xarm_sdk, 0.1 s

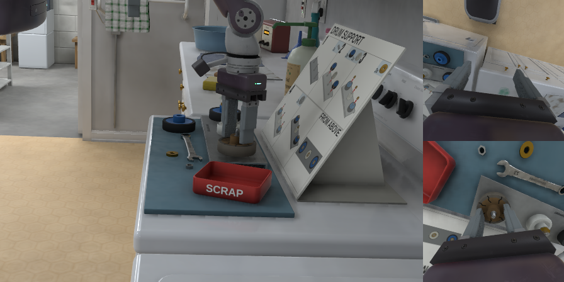R 552 -297 63, 0 0 -100, -47 88 0, 44. L 356 184 252, 0 0 -100, 0 100 0, 94. Base. Camera 325 -1400 370, 15 95 -28, 99 -14 6
right.set_servo_cartesian([552.3, -296.6, 63.0, -179.9, 0.1, -151.7])
right.set_gripper_position(401)
left.set_servo_cartesian([355.8, 184.1, 251.8, -179.9, 0.3, 180.0])
left.set_gripper_position(850)
base.move(0.0, 0.0, 0.0)

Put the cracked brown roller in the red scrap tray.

right.set_servo_cartesian([552.7, -296.2, 62.9, -179.9, 0.1, -151.8])
right.set_gripper_position(39)
left.set_servo_cartesian([355.5, 184.0, 251.8, -179.9, 0.3, 180.0])
base.move(0.1, 0.0, 0.0)
